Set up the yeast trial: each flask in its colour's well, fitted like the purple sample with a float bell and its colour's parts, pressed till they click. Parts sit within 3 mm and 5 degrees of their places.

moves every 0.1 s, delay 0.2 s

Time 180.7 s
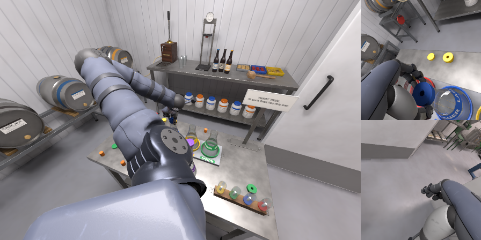C541 R620562240500600500597500526096t515488623i521606624m504606625r487607622l472604602e599535155 L491622391500600500544500410043t515482624i525424625m504425624r490457556l478459551e440528343 E575541

L500498500t500503500i500497500m501497500l500500503
L500491500t500504500i500496500m501495500r499499503l500500503
L501483501i500496500r500500502l500500502
L505478504500499500500r500500502
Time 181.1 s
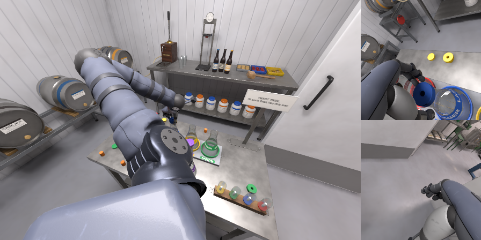C541 R620562240500600500597500526096t515488623i521606624m504606625r487607622l472604602e599535155 L491621391500600500544500410055t515489624i524418625m506419625r490459563l478460557e440528343 E575541

L511478509
L519486520r500501501l501500501
L523496531
L518509540500499500500
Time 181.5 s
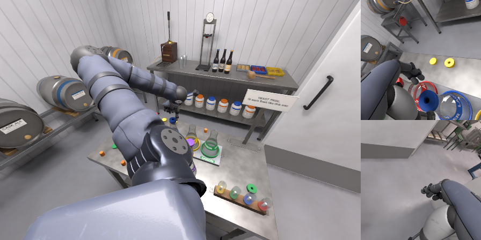C541 R620562240500600500597500526096t515488623i521606624m504606625r487607622l472604602e599535155 L494612394500600500545500411061t515491624i524415625m506415625r490459565l478461558e440526342 E575541

L508520543
L498528542500499500500
L491533540
L487536538
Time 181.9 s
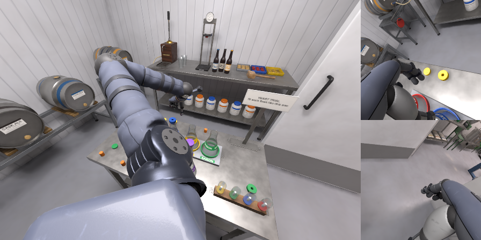C541 R620562239500600500597500526096t515488623i521606624m504606625r487607622l472604602e599535154 L500617410500600499546500411061t515491624i524415625m506415625r490460566l479460559e448532351 E575541

L486538537501499500500
L486541535
L487543532
L488543526
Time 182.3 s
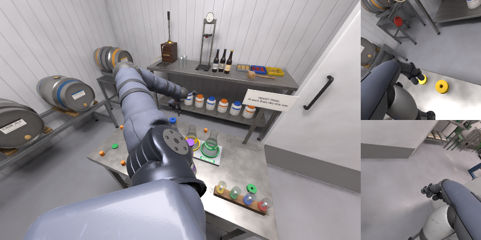C541 R620562240500600500597500526096t515488623i521606624m504606625r487607622l472604602e599535155 L496633427500600499547499412061t515491624i524415625m506415625r490460566l479460559e456540358 E575541

L490541520
L493533512
L497523505
L498512501
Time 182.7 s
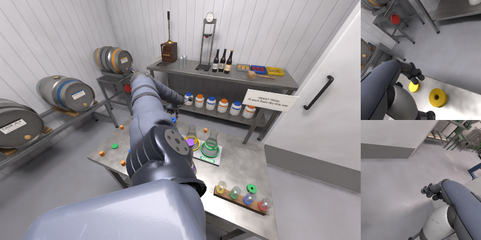C541 R620562240500600500597500526096t515488623i521606624m504606625r487607622l472604602e599535155 L491650437500600499547499412061t515491624i524415625m506415625r490460566l479460559e466550363 E575541

hold
hold
hold
L501507500
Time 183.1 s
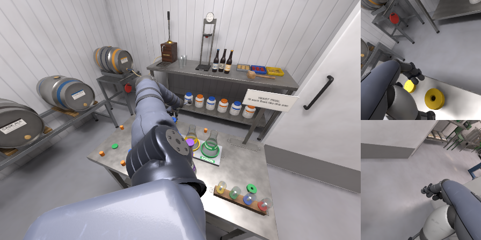C541 R620562240500600500597500526096t515488623i521606624m504606625r487607622l472604602e599535155 L491655438500600500547500412061t515491624i524415625m506415625r490460566l479460559e470554364 E575541

L502515500t500499500i500501500
L502521500t500494500i500503500m500502500
L500520500t500496500i500504500m500503500
L500516500t500489500i500511500m500511500
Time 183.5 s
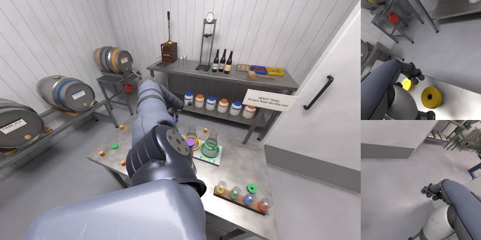C541 R620562240500600500597500526096t515488623i521606624m504606625r487607622l472604602e599535155 L491659438500600500547500412060t515491624i524416625m506415625r490460566l479460559e472556365 E575541

L499511499t500489500i500512500m500512500
L500505500t500489500i500512500m500512500
Lt500501500i500499500m501500500
Lt501497499i500499499m500500499
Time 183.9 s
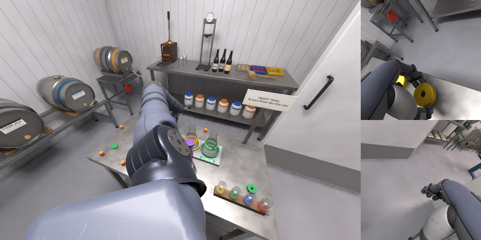C541 R620562240500600500597500526096t515488623i521606624m504606625r487607622l472604602e599535155 L491665438500600500547500412038t515480624i524427625m506426625r490460566l479460559e475560365 E575541

L500501500t501492498i499501499m500501498r500500497l500500497
Lt501490498i499504499m500504498
Li499505500m500504499r500500497
L500498500t500491499i500507500m500506500r500500497l501499498
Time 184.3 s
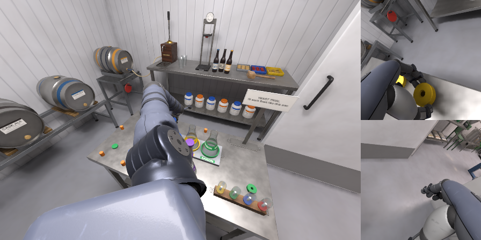C541 R620562240500600500597500526096t515488623i521606624m504606625r487607622l472604602e599535155 L491665438500600500547500412038t515479624i524426625m506426624r490460564l479460558e476561365 E575541

L500489499l501499498
L501478498501501500500t500490499m500506499r500500497l501499498
L504466491501503500500r500500497l500500498
L508457483500506500500
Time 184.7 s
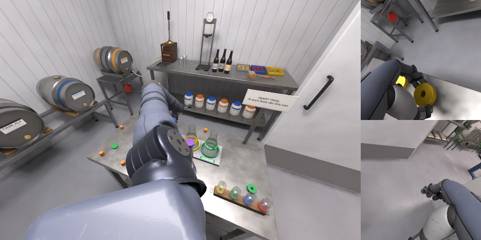C541 R620562239500600500597500526096t515488623i521606624m504606625r487607622l472604602e599535155 L491663438500600500547500412037t515480624i524428626m506427625r490460561l479460555e475560365 E575541

L512454474499508500500t501489498r500499498l500500498e468469488
L516457467499509500500e468472485
L519460463500509500500
L519461462500510500500r499499499l500499499
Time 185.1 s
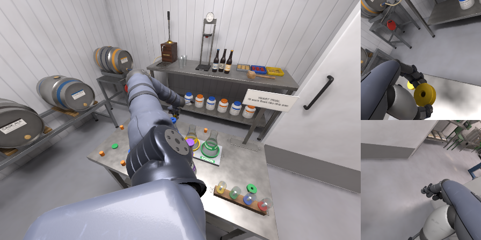C541 R620562240500600500597500526096t515488623i521606624m504606625r487607622l472604602e599535155 L496645430500600500539501408037t515479624i524428626m506428625r490460558l479459552e464547362 E575541

L520461462499510500500
L520460462499510500500
L520461462499511500500r500499499
L520464461499511500500
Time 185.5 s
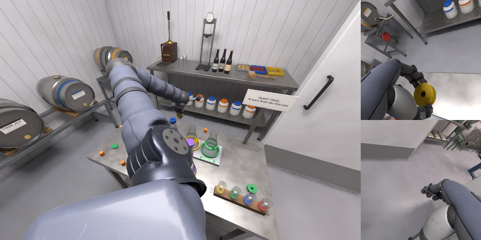C541 R620562240500600500597500526096t515488623i521606624m504606625r487607622l472604602e599535155 L504628414499600501525501403037t515479624i524428626m506428625r490459557l478458551e453537355 E575541

L522468458499511500500
L524474456499510500500
L525484455499509500500
L524494457499508500500e502506503
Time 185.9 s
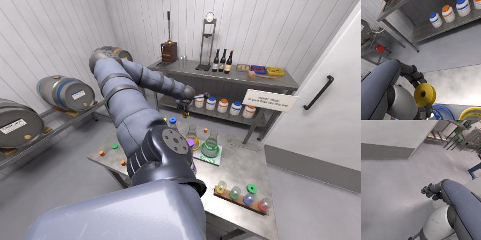C541 R620562240500600500597500526096t515488623i521606624m504606625r487607622l472604602e599535155 L512613396499600501510501400037t515479624i524428626m506428625r490458556l478458551e446530349 E575541

L519504468
L512509481
L505508492
hold
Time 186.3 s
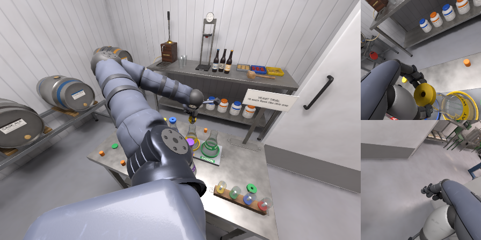C541 R620561240500600500597500526096t515488623i521606624m504606625r487607622l472604602e599535155 L521611381499600501501501400037t515479624i524428626m506428625r490458556l478458551e446531350 E575541

hold
hold
L498505500500500499500t502487497i499507498m500506498r500499499
L497510500499500499500t502486497
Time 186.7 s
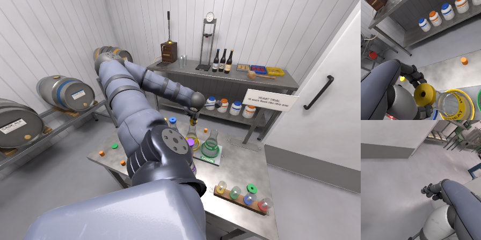C541 R620561240500600500597500526096t515488623i521606624m504606625r487607622l472604602e599535155 L522613379499600500501500400037t515479624i524428626m506428625r490458556l478458551e448532351 E575541

L497512500t502484497i499509498m499508498
L499512500t502478495i498512498m499510498r500500501
L500510500t503465488i498519495m499517494l500500501
L500509499t505457482i497523493m500521492
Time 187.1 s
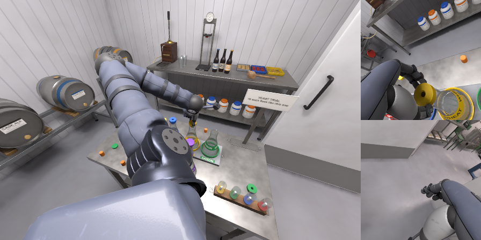C541 R620561240500600500597500526096t515488623i521606624m504606625r487607622l472604602e599535155 L521617379500600500501500400036t515479624i524428625m506428625r490457556l478458551e448532351 E575541

L500508500t505456481i497524492
L500508500m500521491r500500499l500500499
L499508499
L499512499
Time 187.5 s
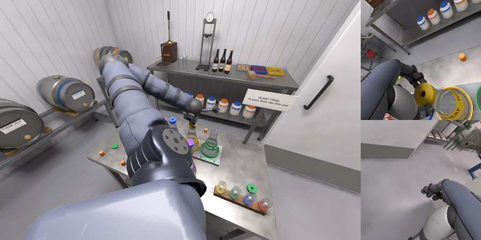C541 R620562240500600500597500526096t515488623i521606624m504606625r487607622l472604602e599535155 L521620380500600500501500400034t516478624i524429625m506429625r490457557l478458552e450533352 E575541

L499515499
L499517499
L499518499
L499518500
